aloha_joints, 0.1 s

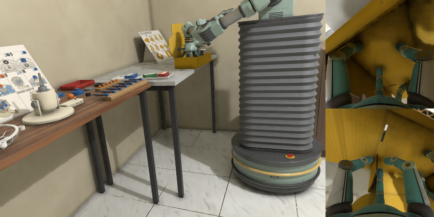R joints 73 38 -86 94 97 -92 13, 552 -195 797, 17 5 -98, 31 95 10, 30, tips 0 -27 146, 18 10 145, -18 11 146. L joints 62 -2 -63 65 96 -124 -87, 542 -38 777, -1 0 -100, 99 -11 -1, 84, tips 0 50 147, 43 -26 146, -43 -26 147. Torso joints 324. Base. Camera 66 1673 1029, 37 -88 -30, -93 -36 -10
[1.075, -0.027, -1.102, 1.127, 1.668, -2.158, -1.522, 0.59, 0.000, 0.050, 0.147, 0.043, -0.026, 0.146, -0.043, -0.026, 0.147, 1.283, 0.667, -1.506, 1.648, 1.694, -1.600, 0.234, 0.21, 0.000, -0.027, 0.146, 0.018, 0.010, 0.145, -0.018, 0.011, 0.146, 0.324, 0.000, 0.000, 0.000]

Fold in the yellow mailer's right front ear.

[1.050, -0.024, -1.106, 1.121, 1.623, -2.126, -1.547, 0.60, 0.000, 0.051, 0.147, 0.044, -0.021, 0.148, -0.045, -0.024, 0.148, 1.354, 0.756, -1.495, 1.847, 1.706, -1.646, 0.239, 0.52, 0.000, -0.046, 0.147, 0.040, 0.023, 0.146, -0.040, 0.023, 0.146, 0.324, 0.000, 0.000, 0.000]
